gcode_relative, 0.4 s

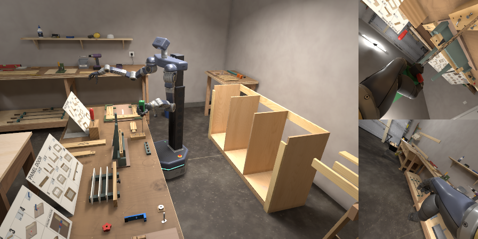R 627 -603 234, 31 -22 -93, 64 -68 37, 76, tips 15 1 125, 21 92 125, 4 92 126, -13 93 122, -27 91 108. L 487 482 228, 55 83 5, -83 54 9, 0, tips 18 -36 119, 20 -50 122, 5 -43 120, -12 -46 119, -26 -60 109. Base. Camera 1050 1987 924, -47 -77 -42, -86 51 3

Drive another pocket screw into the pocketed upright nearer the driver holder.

T1 G91 G1 X0.0 Y0.0 Z0.0 A0.0 B0.0 C0.0 S76.4
T2 G91 G1 X-0.7 Y0.5 Z-2.6
